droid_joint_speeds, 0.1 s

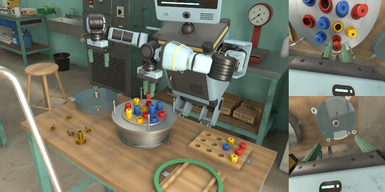R joints 132 63 -81 109 -75 109 -131, 444 -337 1096, 0 0 -100, 0 -100 0, 110. L joints 125 15 -87 98 -80 94 -97, 453 8 1019, 0 -1 -100, 1 -100 1, 25. Torso joints 411. Base. Camera 1315 648 1522, -71 -55 -43, -62 79 1

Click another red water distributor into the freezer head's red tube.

[0.00, -0.01, 0.00, -0.01, 0.00, 0.00, 0.00, 0.00, 0.00, 0.00, 0.00, 0.00, 0.00, 0.00, -0.01, 0.86, 0.000, 0.000, 0.000, 0.00]
